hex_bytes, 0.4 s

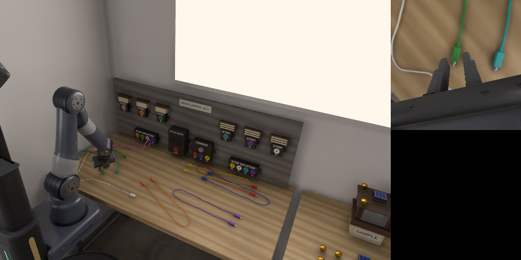R -465 986 1295, -26 88 40, 82 -1 57, 24. Base. Camera 1037, 2 49 87, 100 -4 0

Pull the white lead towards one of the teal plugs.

8007FF6FE800800800C87800800800
